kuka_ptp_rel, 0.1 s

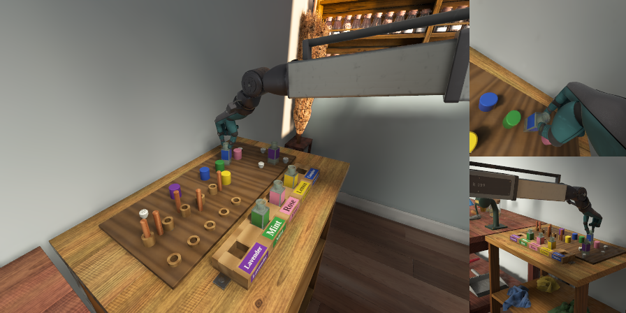R joints 8 82 235 -3 -45 6, 863 -106 83, 0 1 -100, 98 -22 0, 0, tips 16 32 122, 16 62 122, 7 33 79, -8 29 71, -16 30 62. Torso joints 684. Camera 498 428 367, 47 -75 -46, -85 -52 -2

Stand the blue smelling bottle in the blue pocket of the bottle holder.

PTP_REL {A1 0.01, A2 0.37, A3 -2.7, A4 -0.43, A5 -0.39, A6 0.66}
SET_middle({middle_x 0.0, middle_y -0.4, middle_z -1.1})
SET_ring({ring_x 0.0, ring_y -0.3, ring_z -1.1})
